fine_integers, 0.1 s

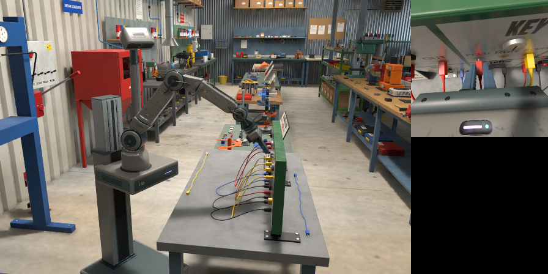R 665 306 233, 53 27 -81, 46 -89 0, 12. Base. Camera 1415 -1191 773, -58 77 -28, 80 60 0
66483,30589,23310,-27717,-6791,-9111,1188,0,0,0

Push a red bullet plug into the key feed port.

67402,31104,23298,-27667,-6794,-9203,0,7,1,2
